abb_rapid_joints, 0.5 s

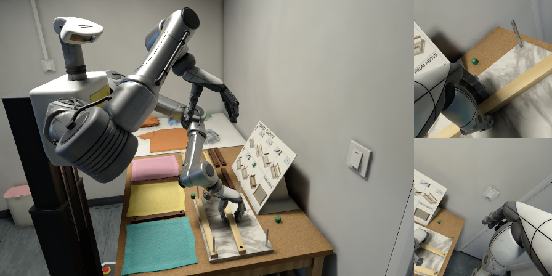R joints 73 78 -28 118 -96 101 -126, 499 -260 515, 0 0 -100, 100 0 0, 104, tips 9 -10 133, 25 112 135, 7 113 135, -11 113 131. L joints 67 15 -99 93 28 -80 115, 581 -94 34, -1 0 -100, -100 -9 1, 33, tips 14 -26 134, 25 -75 135, 7 -76 136, -11 -75 132. Torso joints 785. Base. Camera 465 -1010 771, 3 92 -39, 100 -4 -2
T_ROB_R: MoveAbsJ [73.3,78.2,-27.9,118.1,-96.1,100.6,-126.1], vmax, fine, tool0;
T_ROB_R: g_MoveTo 103.7;
T_ROB_R: Set_thumb [8.8,-10.0,133.1];
T_ROB_R: Set_index [24.9,112.2,134.9];
T_ROB_R: Set_middle [6.5,112.7,135.3];
T_ROB_R: Set_ring [-11.4,113.1,131.4];
T_ROB_L: MoveAbsJ [67.3,14.9,-99.0,93.4,27.8,-80.0,115.3], vmax, fine, tool0;
T_ROB_L: g_MoveTo 33.1;
T_ROB_L: Set_thumb [14.5,-26.0,134.5];
T_ROB_L: Set_index [25.1,-75.1,135.4];
T_ROB_L: Set_middle [6.9,-75.6,135.6];
T_ROB_L: Set_ring [-11.2,-75.2,131.8];
Set_torso [785.5];
Set_base [0.0,0.0,0.0];

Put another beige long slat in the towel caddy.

T_ROB_L: MoveAbsJ [67.3,14.9,-99.1,93.2,27.8,-79.9,115.3], vmax, fine, tool0;
T_ROB_L: g_MoveTo 20.5;
T_ROB_L: Set_thumb [15.5,-33.0,134.5];
T_ROB_L: Set_index [25.1,-70.1,135.4];
T_ROB_L: Set_middle [6.9,-69.6,135.6];
T_ROB_L: Set_ring [-11.1,-68.3,131.8];
